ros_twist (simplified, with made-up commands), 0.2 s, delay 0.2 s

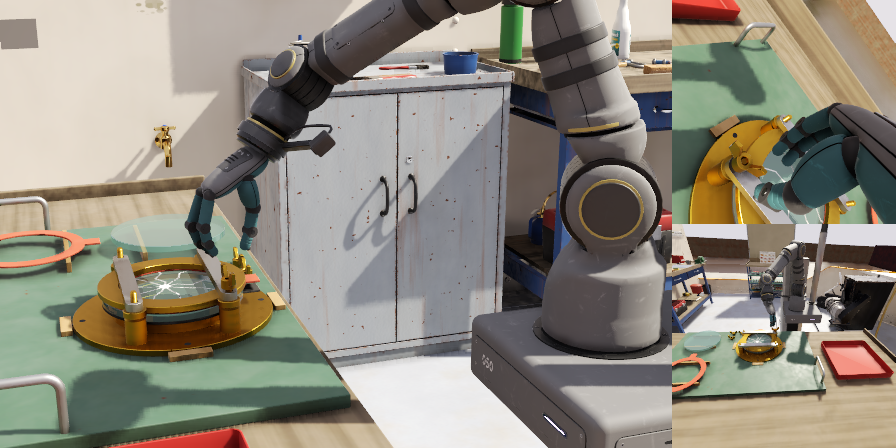R 447 -204 126, 1 0 -100, 98 18 0, 30, tips 13 18 105, 18 60 105, 3 60 106. Base. Camera 636 885 476, -27 -92 -29, -96 29 -1

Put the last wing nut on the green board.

twist: {linear: {x: 0.000, y: 0.000, z: 0.000}, angular: {x: 0.00, y: 0.00, z: 0.00}}
gripper: {position: 0.030}
thumb: {thumb_x: 0.000, thumb_y: 0.000, thumb_z: 0.000}
index: {index_x: 0.000, index_y: 0.000, index_z: 0.000}
middle: {middle_x: 0.000, middle_y: 0.000, middle_z: 0.000}
cmd_vel: {linear: {x: 0.000, y: 0.000}, angular: {z: 0.00}}
